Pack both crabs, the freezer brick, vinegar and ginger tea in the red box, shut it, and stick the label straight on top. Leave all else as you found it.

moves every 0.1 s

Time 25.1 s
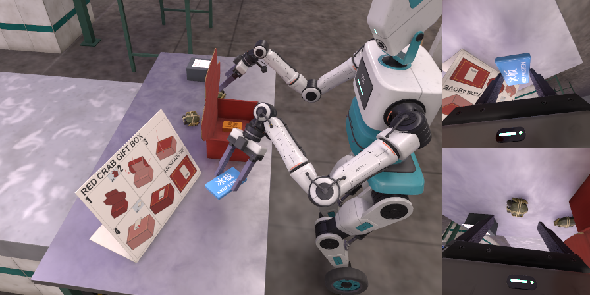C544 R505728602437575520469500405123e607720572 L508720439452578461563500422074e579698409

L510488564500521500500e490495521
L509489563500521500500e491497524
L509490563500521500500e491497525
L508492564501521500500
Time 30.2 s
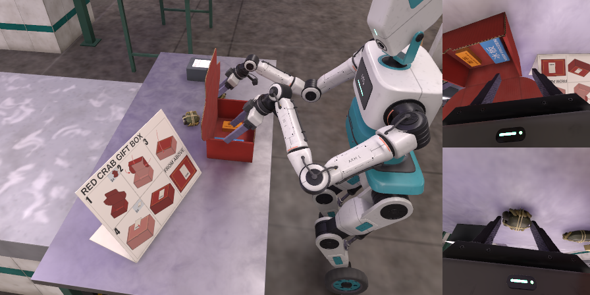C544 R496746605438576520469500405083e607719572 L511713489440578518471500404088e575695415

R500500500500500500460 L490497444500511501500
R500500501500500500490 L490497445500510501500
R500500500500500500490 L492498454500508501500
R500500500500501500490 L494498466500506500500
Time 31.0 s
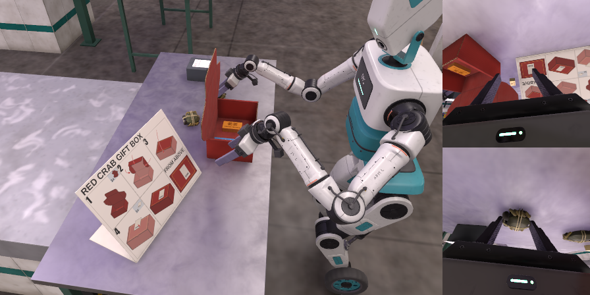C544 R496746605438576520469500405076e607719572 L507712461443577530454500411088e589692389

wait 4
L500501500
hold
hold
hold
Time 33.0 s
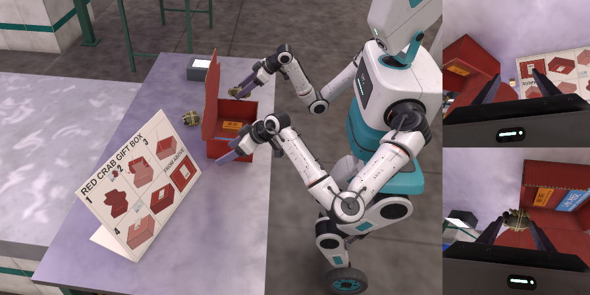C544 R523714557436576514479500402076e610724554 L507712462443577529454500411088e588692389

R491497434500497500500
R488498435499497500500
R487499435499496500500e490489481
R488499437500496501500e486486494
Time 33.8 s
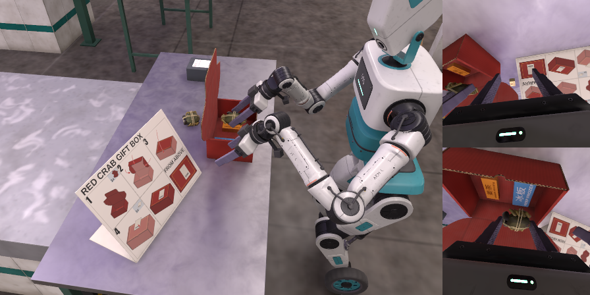C544 R515713513435576510486501401076e601713543 L507712462443577529454500411088e588692389

R499500494e498498502
hold
hold
R500500500
R500501500
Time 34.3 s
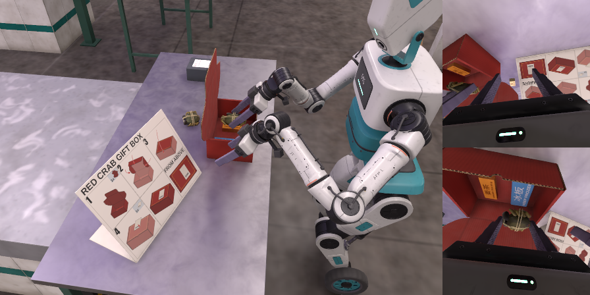C544 R515713512435576509486500401076e600713543 L507712462443577529454500411088e588692389

R497510500
R494522500
R490536501
R489545501500501501500
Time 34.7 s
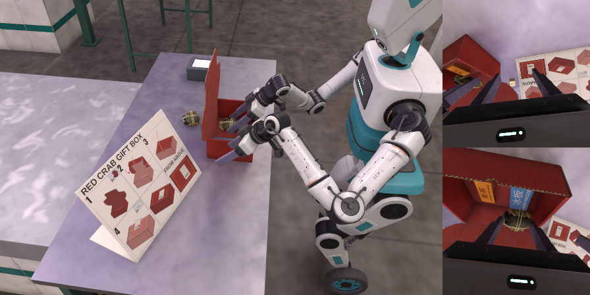C544 R512723512436576510486500401076e603716544 L507712462443577529454500411088e588692389

R492545501
R497538500
R500527500
R500517500500500500514
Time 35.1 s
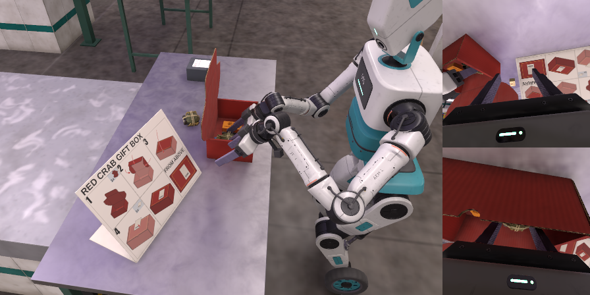C544 R510740512435575510485500401076e608722546 L507712462443577529454500411088e588692389

R500508500
hold
hold
hold
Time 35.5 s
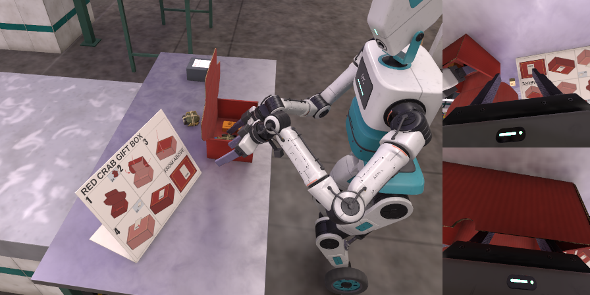C544 R510742512435575510485500401090e609722546 L507712462443577529454500411088e588692389

hold
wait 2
R502488499 L498500491500495500497
R504474499 L496500480500490500500
R506460498 L495500469500485500500
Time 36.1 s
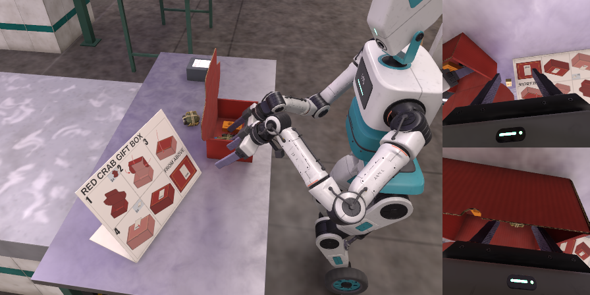C544 R511736512435575510485500401090e608721545 L506712457441577525461500408088e589692388

R508452500500499500500e484485498 L493500461500480500500
R509452511500497499500 L493499457500478500489
R509459524500493499500 L493499457500478500483
R508475537500489499500 L493500458500478500500
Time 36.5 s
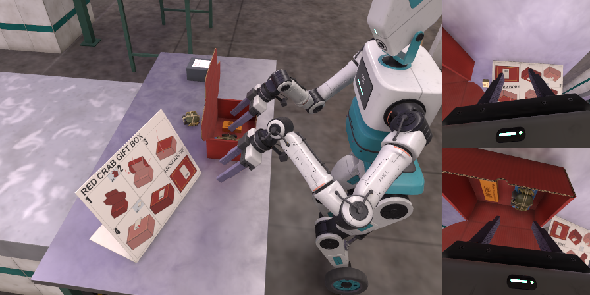C544 R515716517435576506491500400090e602716548 L503712439436577506491501400068e592691384

R506489547500486499500 L493500457499478500495
R505497552500485499500 L494500457499478500500
R505497551500485499500 L495500459500478500497
R505497542500487499500 L496500465500482500500
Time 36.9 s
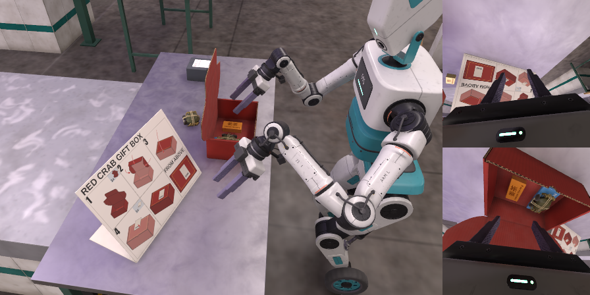C544 R517713538436576491513500401090e604718565 L501712420438577484525501403060e593690383

R504498531500491499500 L497500475499487500500
R502499517501496500500 L498500486499492500500
hold
R500500500500500500500 L500500500500500500500
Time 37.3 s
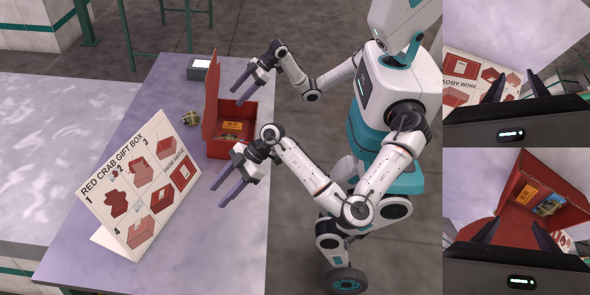C544 R518712547437576486522500402090e606719571 L500712413440577476537500407060e592690384

hold
hold
L500500500 B500500499
B496500492
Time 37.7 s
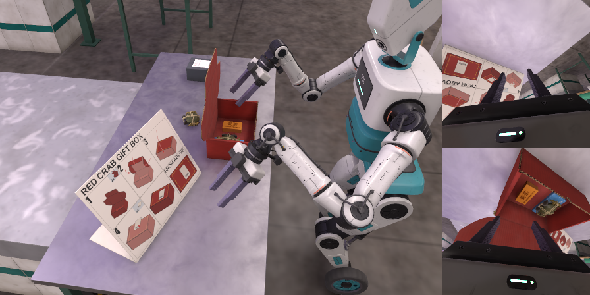C544 R518712547437577486522500402090e606719571 L500712414440577476537500407060e592690384

B489500480
R501500501 L500499501 B481501466
R502499502 B475501453
L500499501 B469501442
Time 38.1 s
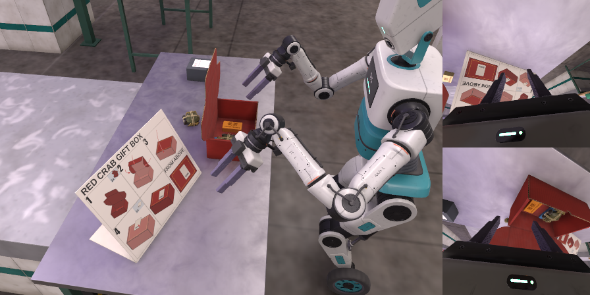C544 R534712562436577494510500401090e621719575 L500712432438577484525500403060e589690390

B465502434
R501500501500501500500 L501499501 B462503430
B461503429
B463502430
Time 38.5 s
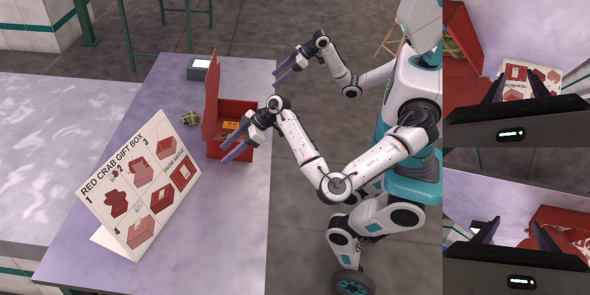C544 R568712585436577508488500401090e655719579 L507712465436577497504500400060e584690404

B466502435
R499500500 B470502443
R499500499 B475501453
R499500499 B482501465
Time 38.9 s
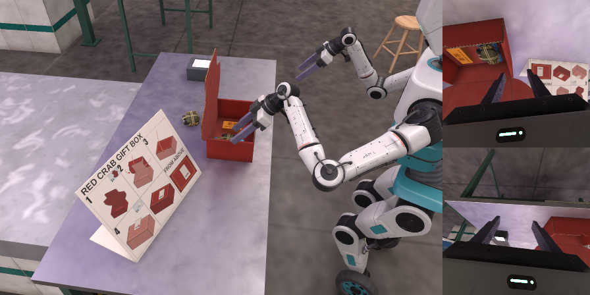C544 R597712596438576518472500404090e683719576 L516712488436577508488500401060e583690417

B489500479
R498501499 L499501499
R498500499500499500500 L499501498
hold
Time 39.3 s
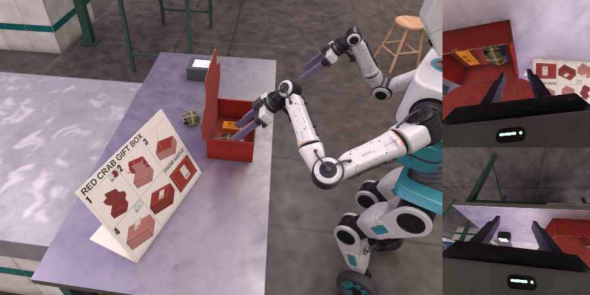C544 R600712597438576519470500405090e688719574 L518712491436577509485500401060e583690419

hold
hold
R500500500 L495510500500500500492
L490521500500499500479
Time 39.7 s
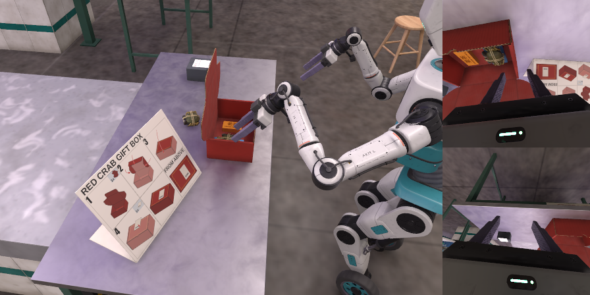C544 R600712597438576519470500405090e688719575 L516715491436577509486500401060e583690419

L488526501
L488525501500500500466
L489523501
L491519501
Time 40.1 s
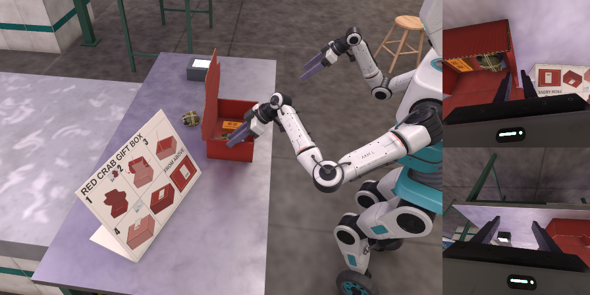C544 R600712597438576519470500405090e688719574 L511725491437577509486500401026e584694419

L495511501
hold
L500500500
L500500500500500500481
hold
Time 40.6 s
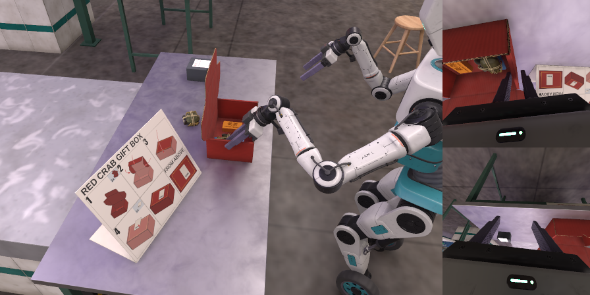C544 R600712597438576519470500405090e688719574 L510727491436577509486500401026e585695420

hold
hold
hold
hold
L500499501
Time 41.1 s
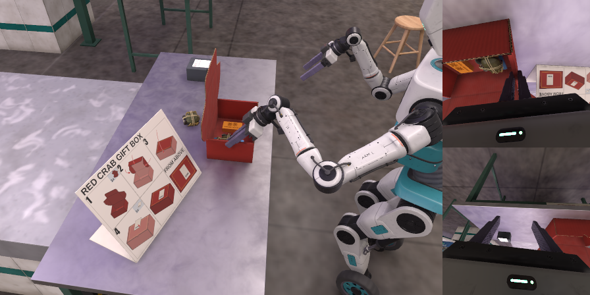C544 R600712597438576519470500405090e688719574 L510727491437577509486500401009e585695420

L502499513500500500497
L504499527
L506499537
L507499540
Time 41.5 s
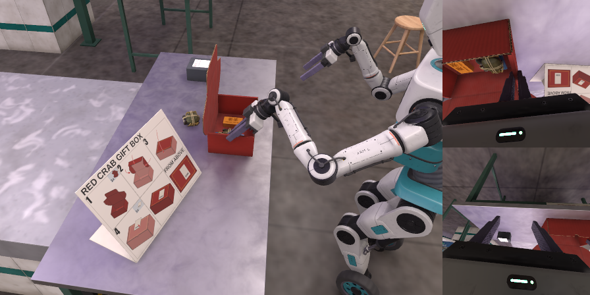C544 R600712597439576519470500405090e688719574 L512727503437577508486500401009e583696429

L507499541
L507499541
L507499541
L507499540e501495534
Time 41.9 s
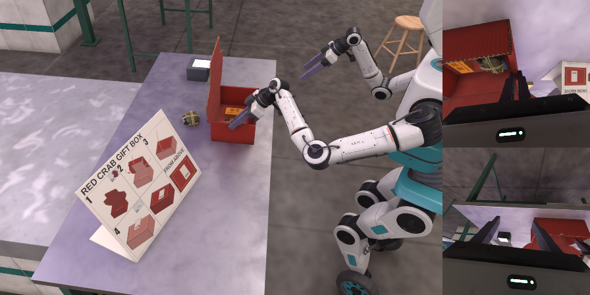C544 R600712597439576519470500405090e688718574 L514727521437577509486500401009e583697445

L507499539e502493534
L507499539e504493535
L507499540
L506499539
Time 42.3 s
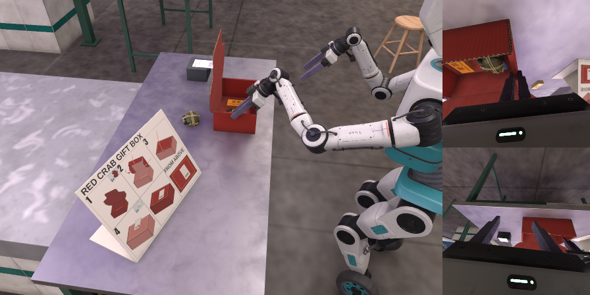C544 R600712597439576519470500405090e688719574 L517727538437577508486500401009e584693461

L506499537
L506499534500501501521
L504499521
L502499507
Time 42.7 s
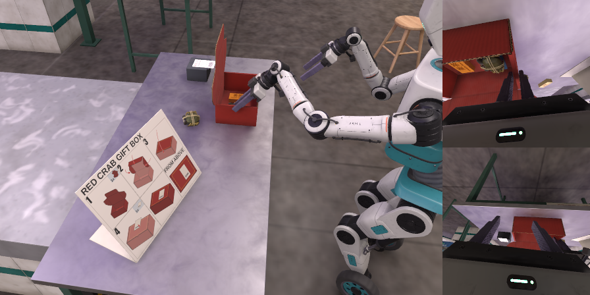C544 R600712597438576519470500405090e688719574 L519727549436576508486499401027e588690475

L500499500501500500500
hold
hold
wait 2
L499500499
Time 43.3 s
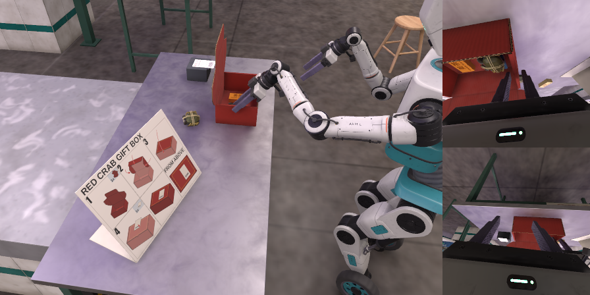C544 R600712597438576519470500405090e688719574 L519727549436577509486500401030e588690474

hold
hold
L500500499
hold
